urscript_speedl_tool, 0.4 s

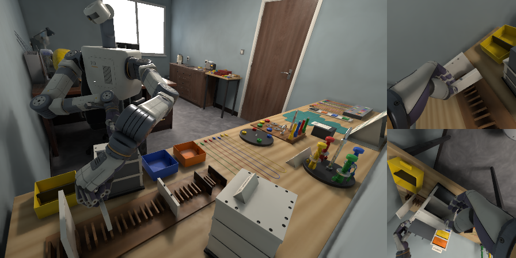R -323 394 676, 47 -1 -88, 0 100 -1, 27, tips 15 26 124, 21 68 125, 4 68 126, -12 69 122, -28 70 109. L -213 377 323, 0 100 0, 81 0 59, 6, tips 15 -36 125, 21 -57 126, 4 -56 126, -10 -40 66, -21 -39 59. Base. Camera 1314, 4 44 90, 100 -8 0

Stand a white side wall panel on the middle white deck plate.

speedl(in_tool([0.000, 0.000, 0.000, 0.00, 0.00, 0.00]), a=5) # right
rq_move(182) # right
set_thumb([0.000, 0.000, 0.000]) # right
set_index([0.000, 0.000, 0.000]) # right
set_middle([0.000, 0.000, 0.000]) # right
set_ring([0.000, 0.000, 0.000]) # right
set_little([0.000, 0.000, 0.000]) # right
speedl(in_tool([0.111, 0.011, -0.187, 0.00, 0.01, 0.00]), a=5) # left
rq_move(255) # left
set_thumb([0.000, 0.000, 0.000]) # left
set_index([0.000, 0.000, 0.000]) # left
set_middle([0.000, 0.000, 0.000]) # left
set_ring([0.000, 0.000, 0.000]) # left
set_little([0.000, 0.000, 0.000]) # left
set_base([0.000, 0.000, 0.000])
